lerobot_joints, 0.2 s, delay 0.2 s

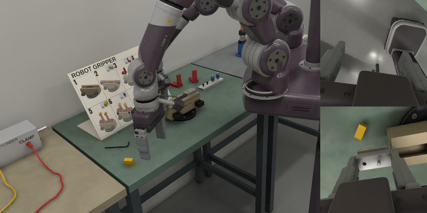R joints -27 50 29 56 0 44 51, 506 39 100, 0 0 -100, -41 -91 0, 56. L joints 43 20 22 107 0 31 -43, 323 433 207, 0 0 -100, 0 -100 0, 94. Torso joints 837. Base. Camera -99 1131 764, 42 -77 -47, -90 -42 -12
{"right_j1.pos": -26.9, "right_j2.pos": 50.3, "right_j3.pos": 29.4, "right_j4.pos": 56.4, "right_j5.pos": 0.4, "right_j6.pos": 43.7, "right_j7.pos": 50.7, "right_grip.pos": 59, "left_j1.pos": 43.0, "left_j2.pos": 19.9, "left_j3.pos": 21.9, "left_j4.pos": 106.7, "left_j5.pos": 0.0, "left_j6.pos": 31.5, "left_j7.pos": -43.0, "left_grip.pos": 100, "t1.pos": 836.5, "forward.pos": 0.0, "left.pos": 0.0, "turn_left.pos": 0.0}

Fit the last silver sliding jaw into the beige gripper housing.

{"right_j1.pos": -26.4, "right_j2.pos": 49.4, "right_j3.pos": 30.0, "right_j4.pos": 57.4, "right_j5.pos": 0.5, "right_j6.pos": 43.4, "right_j7.pos": 50.3, "right_grip.pos": 48, "left_j1.pos": 43.0, "left_j2.pos": 19.9, "left_j3.pos": 21.9, "left_j4.pos": 106.8, "left_j5.pos": 0.0, "left_j6.pos": 31.5, "left_j7.pos": -43.0, "left_grip.pos": 100, "t1.pos": 836.6, "forward.pos": 0.0, "left.pos": -0.1, "turn_left.pos": 0.0}
